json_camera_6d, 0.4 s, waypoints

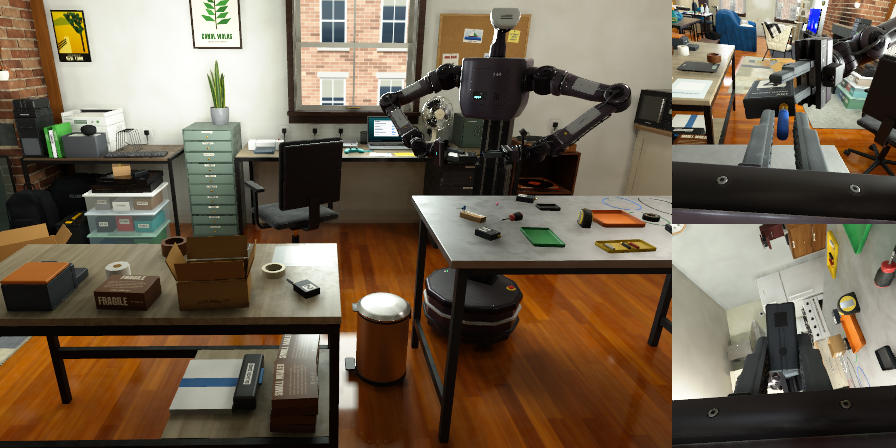R 530 -287 1970, 75 27 -61, 11 85 51, 24. L 631 -293 1958, -99 3 14, 12 -37 92, 17. Base. Camera 710, 1 -94 -34
{"right": {"position": [0.530, -0.287, 1.970], "rotation": [-0.658, 0.447, -0.606, 0.107, 0.852, 0.513], "gripper": 0.024}, "left": {"position": [0.631, -0.293, 1.958], "rotation": [-0.082, -0.927, -0.365, 0.120, -0.373, 0.920], "gripper": 0.017}, "base": [0.000, 0.000, 0.000]}

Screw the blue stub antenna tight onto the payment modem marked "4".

{"right": {"position": [0.530, -0.288, 1.970], "rotation": [-0.659, 0.444, -0.607, 0.103, 0.853, 0.512], "gripper": 0.000}, "left": {"position": [0.632, -0.292, 1.959], "rotation": [-0.145, -0.288, -0.947, 0.007, -0.957, 0.290], "gripper": 0.017}, "base": [0.000, 0.000, 0.000]}
